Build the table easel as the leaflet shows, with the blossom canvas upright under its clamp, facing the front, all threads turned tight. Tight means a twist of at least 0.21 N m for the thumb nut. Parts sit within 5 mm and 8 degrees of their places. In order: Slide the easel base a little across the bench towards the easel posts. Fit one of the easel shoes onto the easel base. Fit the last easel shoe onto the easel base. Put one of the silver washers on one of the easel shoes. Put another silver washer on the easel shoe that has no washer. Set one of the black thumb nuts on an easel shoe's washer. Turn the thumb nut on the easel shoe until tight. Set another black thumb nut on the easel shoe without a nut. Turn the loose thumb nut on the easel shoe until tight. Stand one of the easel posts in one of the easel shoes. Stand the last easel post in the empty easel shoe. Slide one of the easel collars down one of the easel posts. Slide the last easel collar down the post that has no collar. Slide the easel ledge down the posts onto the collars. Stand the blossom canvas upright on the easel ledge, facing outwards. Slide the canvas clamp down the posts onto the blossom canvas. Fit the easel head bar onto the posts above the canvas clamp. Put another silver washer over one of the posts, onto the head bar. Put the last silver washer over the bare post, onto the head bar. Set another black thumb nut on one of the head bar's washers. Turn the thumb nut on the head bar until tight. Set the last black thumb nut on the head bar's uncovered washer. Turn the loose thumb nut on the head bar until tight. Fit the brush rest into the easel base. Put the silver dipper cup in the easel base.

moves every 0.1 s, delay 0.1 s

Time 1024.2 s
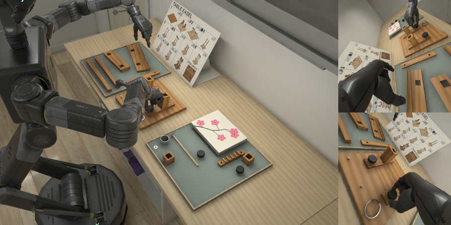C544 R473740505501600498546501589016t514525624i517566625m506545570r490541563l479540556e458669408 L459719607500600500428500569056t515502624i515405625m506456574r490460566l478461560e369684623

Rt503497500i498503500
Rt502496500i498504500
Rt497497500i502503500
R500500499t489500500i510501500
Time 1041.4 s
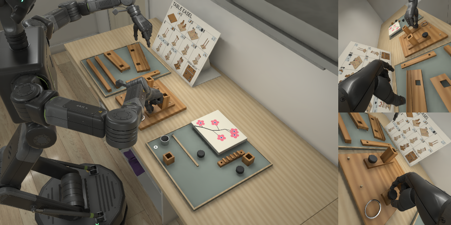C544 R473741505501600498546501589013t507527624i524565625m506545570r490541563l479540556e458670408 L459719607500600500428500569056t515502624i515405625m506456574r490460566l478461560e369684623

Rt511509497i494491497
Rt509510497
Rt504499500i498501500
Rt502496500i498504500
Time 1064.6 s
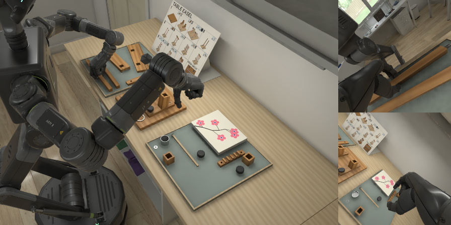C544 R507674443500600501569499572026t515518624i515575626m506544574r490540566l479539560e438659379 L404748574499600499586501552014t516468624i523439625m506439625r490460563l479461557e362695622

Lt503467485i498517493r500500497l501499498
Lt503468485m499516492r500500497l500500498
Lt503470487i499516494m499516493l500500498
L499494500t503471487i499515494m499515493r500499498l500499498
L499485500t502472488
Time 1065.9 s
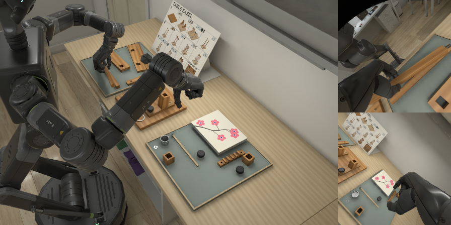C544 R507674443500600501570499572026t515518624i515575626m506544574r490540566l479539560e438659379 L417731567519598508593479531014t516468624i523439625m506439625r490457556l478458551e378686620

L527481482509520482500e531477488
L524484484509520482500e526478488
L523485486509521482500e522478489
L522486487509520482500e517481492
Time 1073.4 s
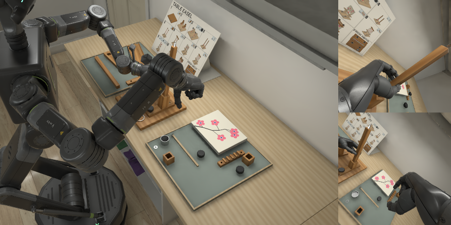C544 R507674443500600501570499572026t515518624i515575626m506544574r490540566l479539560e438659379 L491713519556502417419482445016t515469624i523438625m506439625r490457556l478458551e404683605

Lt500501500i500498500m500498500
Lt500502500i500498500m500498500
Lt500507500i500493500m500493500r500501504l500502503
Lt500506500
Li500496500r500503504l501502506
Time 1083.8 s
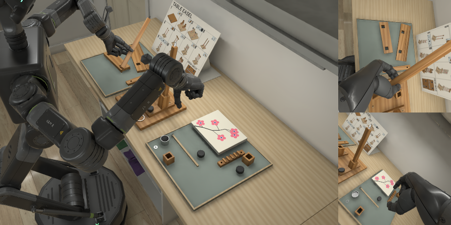C544 R507674443500600501569499572026t515518624i515575626m506544574r490540566l479539560e438658379 L448704563585551488536427443014t516467623i523438625m508439624r490457556l478458551e383664620

L515485497509521482500t502469486i498516494m497517492
L516485497510521482500
L517485497509521481500
L518485496509520481500
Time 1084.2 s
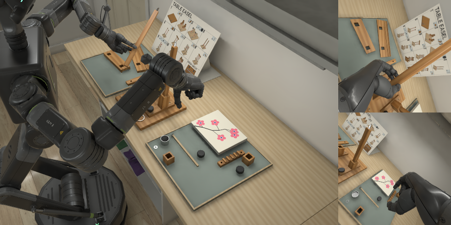C544 R507674443500600501569499572026t515518624i515575626m506544574r490540566l479539560e438658379 L455697561589533469501430429014t516467624i524438625m505439624r490457556l478458551e376666623

L520485495509520481500m500515492
L522485494509520482500
L523487494508518484500
L522489494507516486500
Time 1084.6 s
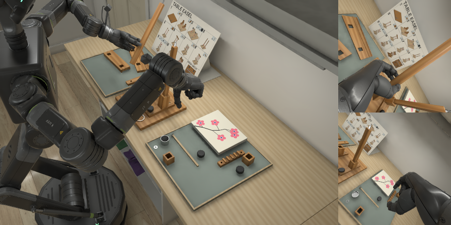C544 R507674443500600501570499572026t515518624i515575626m507544574r490540566l479539560e438658379 L462691558584517449466443426014t516467624i524438625m505439624r490457556l478458551e369669625

L518493494505513488500e501500499
L516496494504510490500e504499499
L514501494503508492500e507497499
L513504493504508493500e509498498
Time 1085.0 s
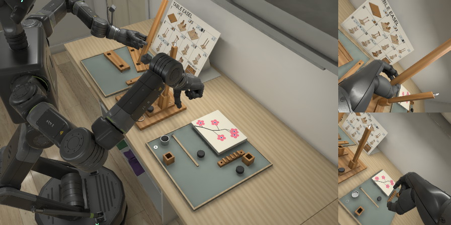C544 R507674443500600501570499572026t515518624i515575626m506544574r490540566l479539560e438659379 L470688555575508435444456430014t516467624i524438625m505439624r490457556l478458551e368670625

L511509494504508493500e508501498
L508512494503508492500e507503498
L505522495504509491500e504512499
L502529495505511490500e502518499
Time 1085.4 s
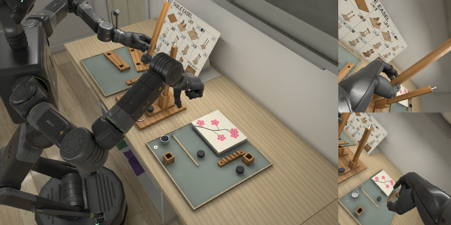C544 R507674443500600501569499572026t515518624i515575626m506544574r490540566l479539560e438659379 L474691552569504428433465434014t516467624i524438625m505439624r490457556l478458551e371670624

L499530496505511490500t501469486e498526499
L497527497504510491500
L497517499503506495500
hold
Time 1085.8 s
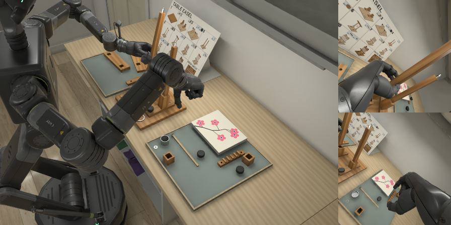C544 R507674443500600501569499572026t515518624i515575626m506544574r490540566l479539560e438659379 L474702549558501419421478443014t515467623i524438625m505438625r490457556l478458551e371678623

L498499500
L498498499500500499500
hold
hold
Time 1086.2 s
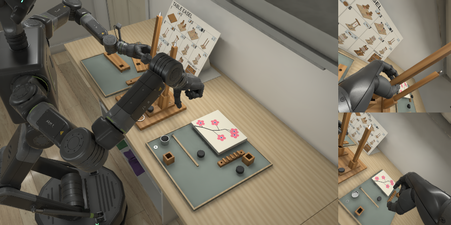C544 R507674443500600501570499572026t515518624i515575626m506544574r490540566l479539560e438659379 L474704549557501418419480444014t514467623i524438625m505438625r490457556l478458551e371680623

hold
L499500500
L499503500499500500500
L498505500
L498505500498499499500
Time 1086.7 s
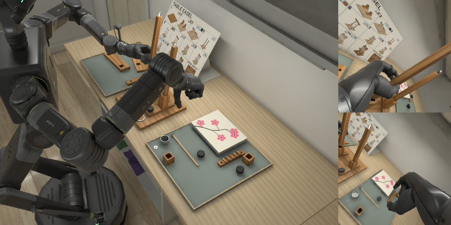C544 R507674443500600501570499572026t515518624i515575626m506544574r490540566l479539560e438659379 L474704549557501418419480444014t514467623i524438625m505438625r490457556l478458551e371681623

L498504499
L498504499
L498503499
L498502500
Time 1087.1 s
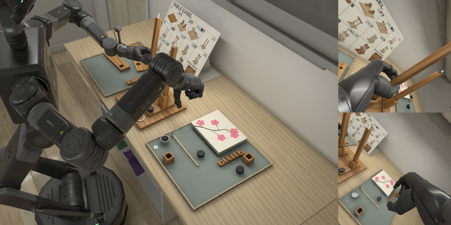C544 R507674443500600501569499572026t515518624i515575626m506544574r490540566l479539560e438659379 L473707549557499418420480444014t514467623i524438625m505438625r490457556l478458551e371683623

L498502500t503469486i497517493m500517492
L498503500
L498503500
L498503499
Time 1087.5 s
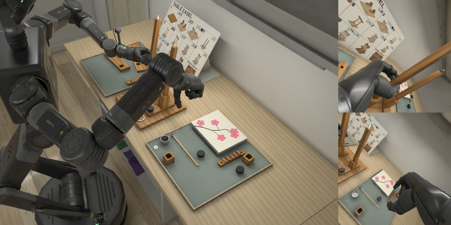C544 R507674443500600501569499572026t515518624i515575626m506544574r490540566l479539560e438659379 L473708549557499418420480444014t514467623i524438625m505438625r490457556l478458551e370684623

L499503499
L499502500
hold
hold
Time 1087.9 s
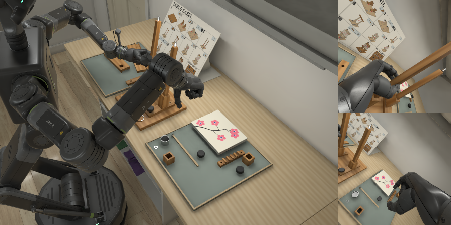C544 R507674443500600501570499572026t515518624i515575626m506544574r490540566l479539560e438659379 L473710548557499418420480444014t514467623i523438625m505438625r490457556l478458551e371685623

hold
L497507499
L496516498
L495523497
L495523497
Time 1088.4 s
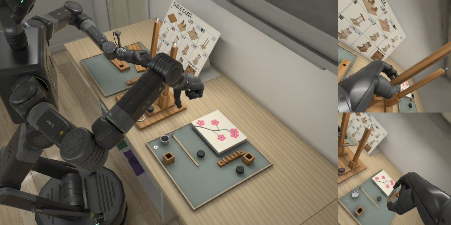C544 R507674443500600501570499572026t515518624i515575626m507544574r490540566l479539560e438659379 L472712548557499418420480444014t514467623i523438625m504438625r490457556l478458551e370687622

L495520498
L496515499
L497510499
L498506499
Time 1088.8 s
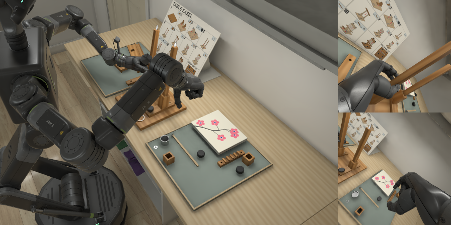C544 R507674443500600501570499572026t515518624i515575626m506544574r490540566l479539560e438659379 L471720547557499418420480444014t514467623i523438625m504438625r490457556l478458551e370691621

L498503500
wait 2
L499500500
hold
Lt502483494i499509497m501509496
Lt499500500i500501500m500501500
Lt500501500i500499500m500499500
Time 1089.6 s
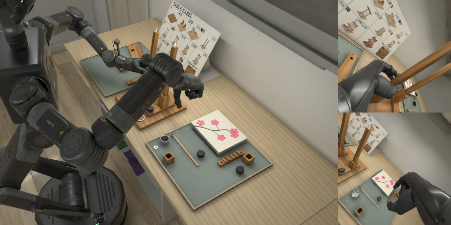C544 R507674443500600501569499572026t515518624i515575626m506544574r490540566l479539560e438659379 L471722547557499418420480444014t514467624i524438625m505438625r490457556l478458551e370693621

Lt500501500i500498500m499498500
Lt500501500i500498500m499498500
Lt500502500i500498500m499498500
L499499500t500507500i500494500m500494500r500501502l500501503
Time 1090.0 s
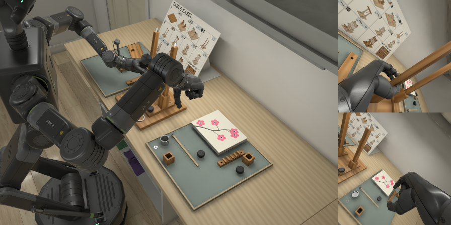C544 R507674443500600501570499572026t515518624i515575626m507544574r490540566l479539560e438659379 L471722547557499418420480444020t515470624i524435625m504435625r490457556l478458551e370693621

Lm502494500r500502506
Lm502496500r500501505l501502506
Li500499500l500501503
Lr500500502l500500503
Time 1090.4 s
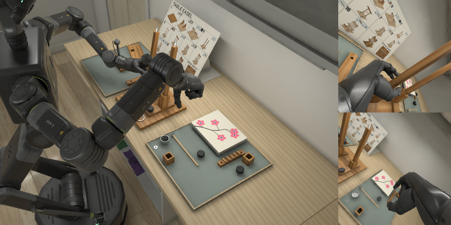C544 R507674443500600501570499572026t515518624i515575626m506544574r490540566l479539560e438659379 L471722547557499418420480444032t515476624i524430625m506430625r490459561l478460555e370693621

Lr500500502l500500502
Lr500500502
Lr500500502
Ll501500501
hold
Rt500497501i500505501m499500505 Lr500501501
Rt500488501i502515501m499505522 Ll500501501
Rt500478500i503523500m498528543 Lr500501501
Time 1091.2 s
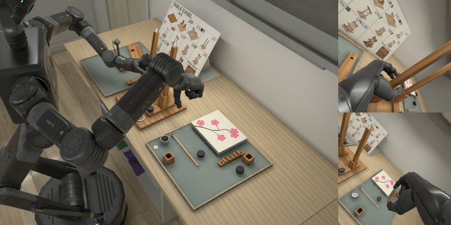C544 R507674443500600501570499572028t515518625i515576626m506544575r490540566l479539560e438659379 L471722547557499418420480444032t514477624i524430625m506430625r490459565l479460559e370693621

Rt501475498i506521499m499551543
Rt501481498i506514498m500554526
Ri505507498m503533506
Rt500497499m502516500
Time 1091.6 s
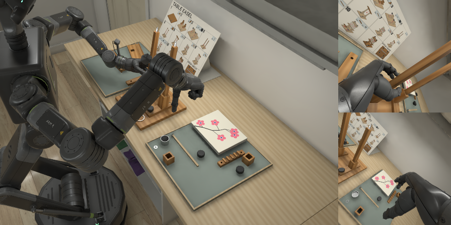C544 R507674443500600501570499572082t515494624i520601626m504581624r490540566l479539560e438659379 L471722547557499418420480444032t514477624i524430625m506430625r490460566l479461559e370693621

Ri501503499
R499501500t500504501i500499500m500496500 L498499502
R497509499501500502500t500509501i500493500m500489500 L494499509
R494521498503501503500t500514501i500489500m500489500 L490498517
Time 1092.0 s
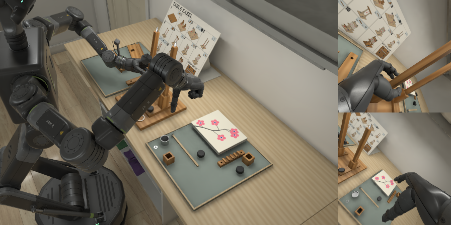C544 R507674443500600501569499572096t515488623i523604625m506606626r490540566l479539560e438659379 L471722547557499418420480444032t514477624i524430625m506430625r490460566l479461559e370693621

R491535496506503505500t500514500i501492499m500488500 L488498523
R489546494510504508500t500512500i501491499m500488500 L488497525501500501500
R488553492513505511500t500512500i500488500m500488500 L493496525503501502500
R488554491516506513500t500507500i500488500m500494500 L501493525506502504500
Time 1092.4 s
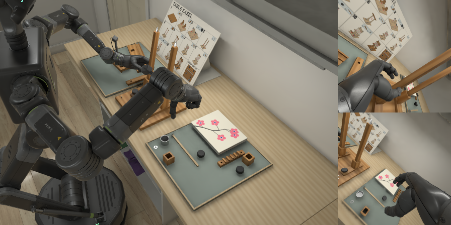C544 R504686442494600508572499570069t515506624i524590625m506588626r490540566l479539560e434664375 L467722555557499418420480444032t514477624i524430625m506430625r490460566l479461559e363690623

R488555491518507515500t500505500i500494500m500495500e480515484 L509488530511506507500
R489554492519508516500t499500500i500499500m500499500e482512487 L512484535515510510500
R489555492518508515500t500509499i499496500m500494499r500500499l500501499 L510480537518513510500
R489555493517508514500t500501500i500499500m500498500r500499500 L506481533519513510500
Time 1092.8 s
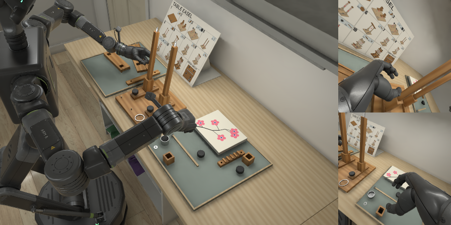C544 R499707440477592531578498563052t515513624i524580625m506580626r490540566l479539560e426670369 L469719566551514415418480447032t515477624i524430625m506430625r490460566l479461559e359683625

R489556493514506512500t500506500i500496500m500496500r500500499 L502482528519512509500
R490552493511505510500t500498500i500501500m500501500r500500501l500500501 L499483526520511509500
R493542495508503506500t500498500i500501500 L496485523520509509500
R495530498505502504500 L494486521521507508500
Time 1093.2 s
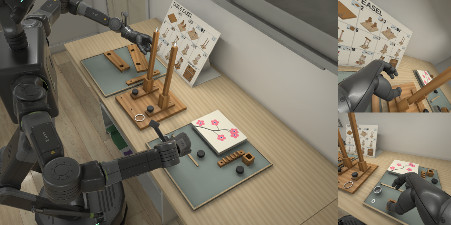C544 R495727438467580550583500556044t515518624i524577625m506577625r490540566l478540559e423676367 L470713577534540415412482456032t515477624i524430625m506430625r490460566l479461559e359671626

R497516500 L491487519521505508500
R499506500 L488488519522504507500
L485488518524502508500
L482488516525500508500
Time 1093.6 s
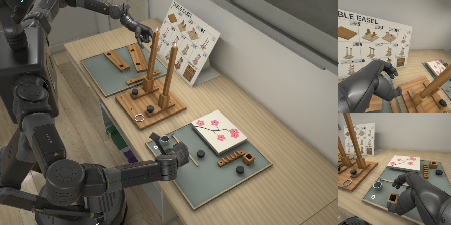C544 R494735438465576554584500555048t515515624i524578625m506578625r490540567l478539560e423678367 L467709585523565427411484458032t515477624i524430625m506430625r490460566l479461559e357664626

L479488514525497509500
L476489514525494509500
L473490513525491510500
L471491512524489510500
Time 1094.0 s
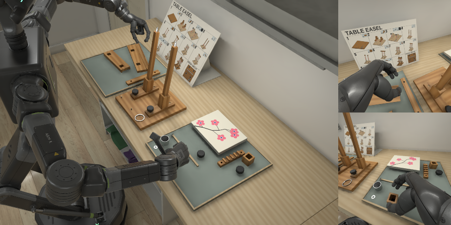C544 R494735438465576554584500555048t515515624i524578625m506578625r490540567l478539560e423678367 L459706592516587453414489451032t515477624i524430625m506430625r490460566l479461559e354659626

L467491510522487510500
L464491509521486511500e499489498
L463490505518487510500e499489498
L465490502514490509500e498490498
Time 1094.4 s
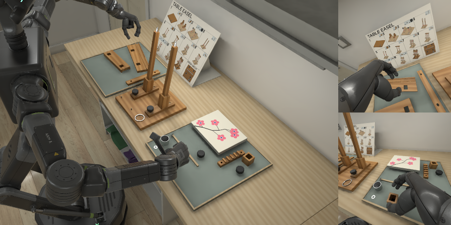C544 R494735438465576554584500555048t515515624i524578625m506578625r490540567l478539560e423678367 L447703598510598483424496435032t515477624i524430625m506430625r490460566l479461559e352656625

L473491501510495507500
L482492502506498506500
L491495501503500504500
hold
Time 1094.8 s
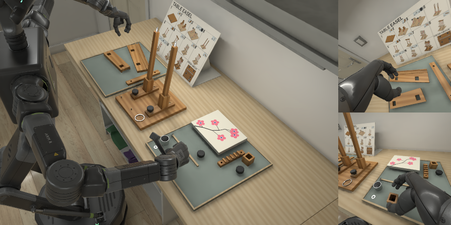C544 R494735438465576554584500555048t515515624i524578625m506578625r490540567l478539560e423678367 L436699600502600499431501428032t515477624i524430625m506430625r490460566l479461559e351654625

hold
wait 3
R500499501 L500500500
L500501501
hold
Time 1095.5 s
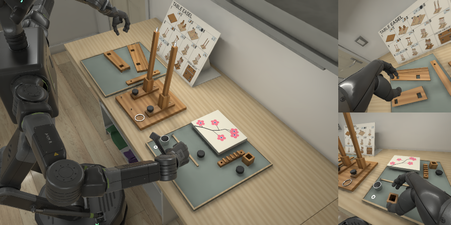C544 R494735438465577554584500555048t515515624i524578625m506578625r490540567l478539560e423678367 L435699600500600500431500428032t515477624i524430625m506430625r490460566l479461559e351653625

L500500501
hold
hold
R499506502
R498514503
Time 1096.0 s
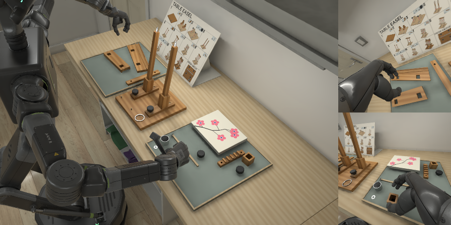C544 R494735438465577554584500555048t515515624i524578625m506578625r490540567l478539560e423678367 L435699600500600500431500428032t515477624i524430625m506430625r490460566l479461559e351654625

R498520503500499500500
R499521502
R500519501
R500517500
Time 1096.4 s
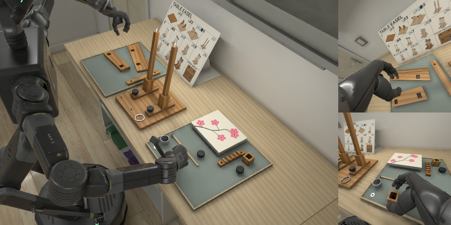C544 R493742439464576554583500556048t515515624i524578625m506578625r490540567l478539560e425680369 L435699600500600500431500428032t515477624i524430625m506430625r490460566l479461559e351654625

R499510501
hold
hold
hold
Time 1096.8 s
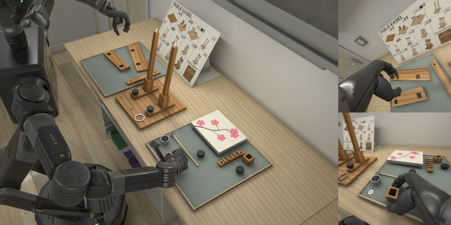C544 R493746439464576554583500556048t515515624i524578625m506578625r490540567l478539560e426682369 L435699600500600500431500428032t515477624i524430625m506430625r490460566l479461559e351654625

Rt500503500i500497500m500497500
Rt500508500i500492500m500492500
Rt500512500i500488500m500488500
R500499500t500503500i500499500m500499500r500500499
Rt501514497i499494499m500494498r500500498l501500498
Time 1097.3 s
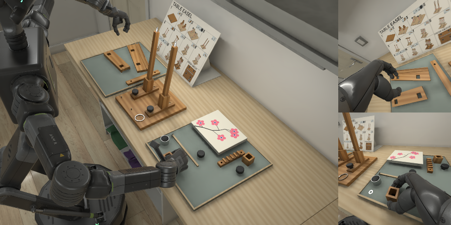C544 R493746439464576554583500555034t515522624i524571625m506571625r490540567l478539560e426682369 L435699600500600500431500428032t515477624i524430625m506430625r490460566l479461559e351654625

Rt502527491i499488496m500488495r500500497
R500499500t504535486i498482494m499483493r500500497l501500497
Rt504532487r500500497
Rt504533486i498481494m499482493r500500497l501500497
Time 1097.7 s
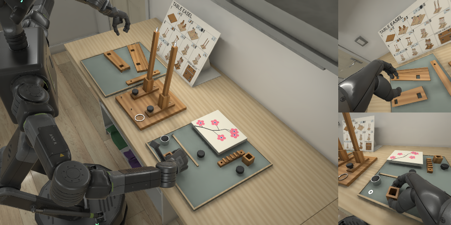C544 R493746439464577554583500555028t515527623i524570625m506570625r490540564l479539558e426682369 L435699600500600500431500428032t515477624i524430625m506430625r490460566l479461559e351654625

Rt504533487r500500497
Rr500500497l500500498
Rr500500497l500500498
R500494500e500493499
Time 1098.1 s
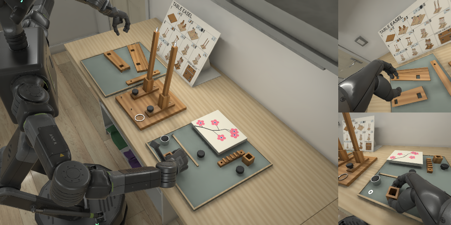C544 R493746439464577554583500555028t515527624i524569625m506569624r490540560l479540555e426682369 L435699600500600500431500428032t515477624i524430625m506430625r490460566l479461559e351654625

R500484500t503531488i498483495m499484494r500501498l500501498e499491498
R501474504
R501468511t503530489i498484496m499485495l500501498
R501463520499500501500t503529489r499501499
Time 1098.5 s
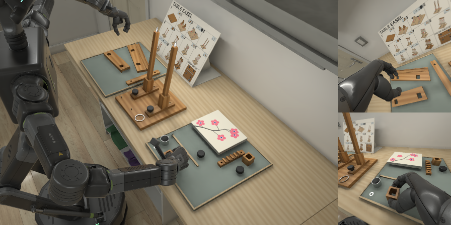C544 R494742439465577554583500555028t515526624i524569625m506569624r490540558l479540552e425680369 L435699600500600500431500428032t515477624i524430625m506430625r490460566l479461559e351653625

R503457529499500502500m500485495l500501499
R505452536499500502500
R506450540499500502500t502527491r500502499
R505451541499500502500i498485496m499486495
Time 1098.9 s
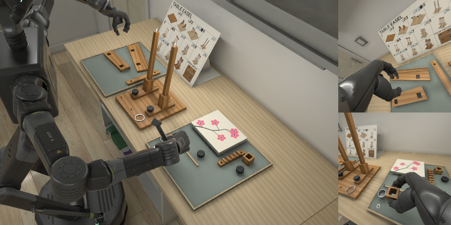C544 R495727448463576553583502555028t515526624i523569625m506570625r490541557l478541551e427677370 L435699600500600500431500428032t515477624i524430625m506430625r490460566l479461559e351653625

R505451542499500503500t502526491e524486518
R505452542499500503500i499486496m499487495e526483521
R505452543498500503500
R505453543498501503500t503528490i499485496m500486495
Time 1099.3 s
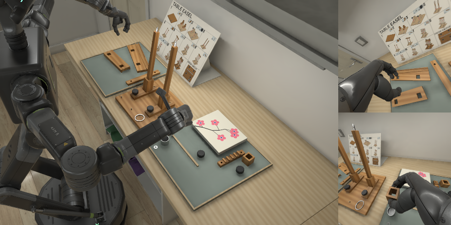C544 R497708464460576552583506555028t515526624i523569625m506569625r490543556l478542551e436672376 L435699600500600500431500428032t515477624i524430625m506430625r490460566l479461559e351654625

R505453543498501503500
R505453544498500504500
R505453544498500503500
R505454545498500503500
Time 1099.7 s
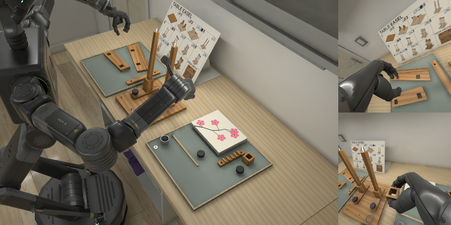C544 R499691480457576550583511554028t515526624i524569625m506569625r490543556l478542551e446665387 L435699600500600500431500428032t515477624i524430625m506430625r490460566l479461559e351654625

R505454545498501503500e520471542
R504455545498501503500
R504456545499501503500
R503457546499500502500
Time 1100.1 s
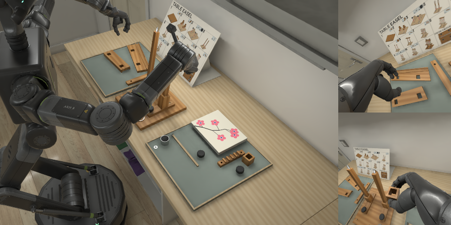C544 R501674497454575548583516554028t515526624i524569625m506569625r490543556l478542551e454655403 L435699600500600500431500428032t515477624i524430625m506430625r490460566l479461559e351654625

R503459547499500502500
R502465543
R501475535e502482539
R500486526
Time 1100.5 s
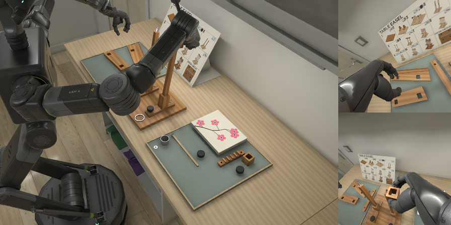C544 R503659515452574547582520553028t515526624i524569625m506569625r490543556l478542551e458646422 L435699600500600500431500428032t515477624i524430625m506430625r490460566l479461559e351654625

R498496518500501500500
R497505511
R497510505
R497510501
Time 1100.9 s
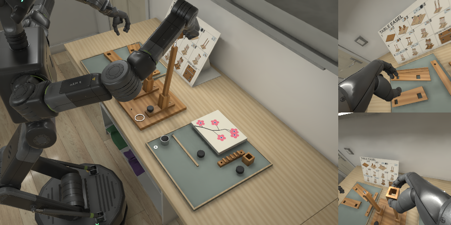C544 R503656524452574547583520553028t515526624i524569625m506569625r490543556l478542551e459643430 L435699600500600500431500428032t515477624i524430625m506430625r490460566l479461559e351653625

hold
R499501499500500501500
hold
hold
